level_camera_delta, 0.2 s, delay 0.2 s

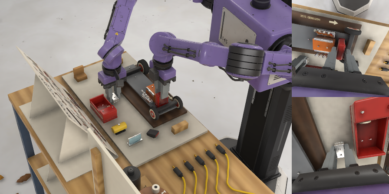R -118 1105 1242, 0 100 0, -84 0 -54, 24. L 60 1026 1177, 0 100 0, 54 0 -84, 25. Base. Camera 1914, 0 67 75, 100 0 0

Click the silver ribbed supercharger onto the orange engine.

R500500500500500500477 L492473460500445500502
